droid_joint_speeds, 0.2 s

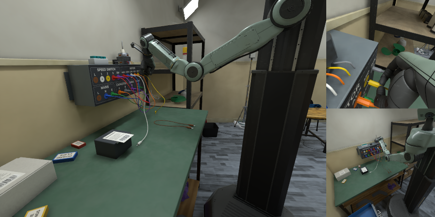R joints 75 53 75 -31 -101 81, 190 -756 1104, 22 -35 -91, -94 -34 -9, 0, tips 22 45 129, 25 64 131, 8 53 77, -13 50 69. Torso joints 636. Base. Camera 868 90 1173, -69 -67 -28, -69 73 -3

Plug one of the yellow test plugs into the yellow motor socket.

[-0.01, 0.06, -0.14, 0.00, 0.07, 0.05, 1.00, 0.003, 0.021, -0.020, 0.005, -0.021, -0.025, 0.000, 0.005, -0.002, 0.000, 0.000, 0.000, 0.000, 0.000, 0.000, 0.00]
